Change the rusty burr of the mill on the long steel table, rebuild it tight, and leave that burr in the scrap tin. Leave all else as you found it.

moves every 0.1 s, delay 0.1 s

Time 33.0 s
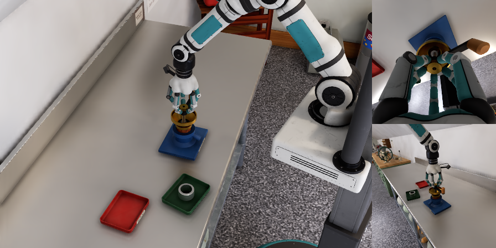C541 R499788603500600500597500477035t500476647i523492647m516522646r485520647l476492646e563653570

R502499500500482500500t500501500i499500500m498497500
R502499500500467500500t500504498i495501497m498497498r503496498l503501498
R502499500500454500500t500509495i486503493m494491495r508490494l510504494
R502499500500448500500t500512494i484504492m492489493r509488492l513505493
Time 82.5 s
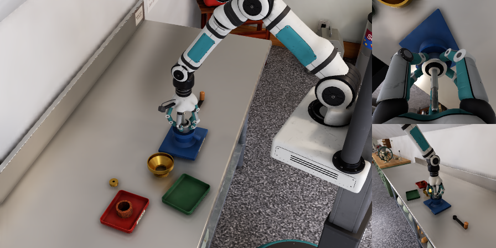C541 R499809603500600500531500595050t500468646i531490646m519527646r481527646l469490646e553665575

hold
R501499500t500512495i483506493m488485492r512484492l517508492
Rt500504499i494502498m496495498r504494498l506503498
Rt500499500i501500500m500500501r500500501l500500501
Rm500501500r500501500l499500500
R502500501t500499500
R502499501i500500499m500500499r500500499l500500499
R502491500t500497500i502499500m501502500r498502500l498499500
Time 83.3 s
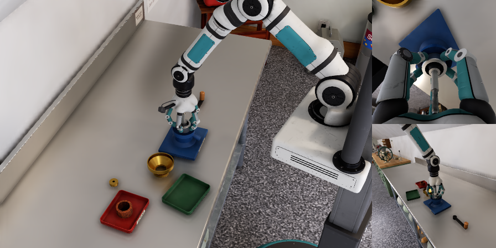C541 R499809603500600500531500595054t500466646i533490647m521529646r480529647l467490647e553665575

R502480500t500493500i507498500m504506500r496505500l493498500
R502464500t500489500i510496500m506508500r494508500l490497500
R501452500t500488500i511496500m507509500r493509500l488496500
R501447500t500489500i511496500m507509500r493509500l489496500
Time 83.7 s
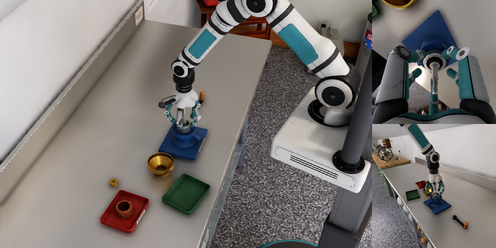C541 R499802603500600500531500595067t500459646i539488646m524534646r476534647l462488647e557660573

R500451498t500489500i511496500m507509500r493509500l489496500
R493462486t500489500i511496500m507510500r493509500l489496500
R485475472t500489500i511496500m507510500r493509500l489496500
R478488461t500489500i511497500m507510500r493510500l489496500
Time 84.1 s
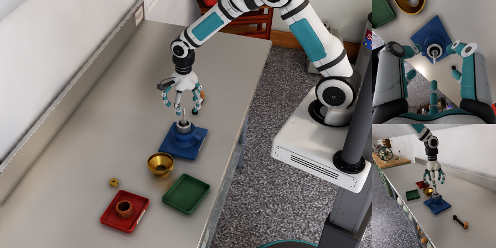C541 R497782600500600500531500595095t500445646i552483646m532545647r468544647l448483647e566650568

R475497455500501500500t500492500i508498500m505506500l491497500
R475507453
R476515455
R479526460l499500500
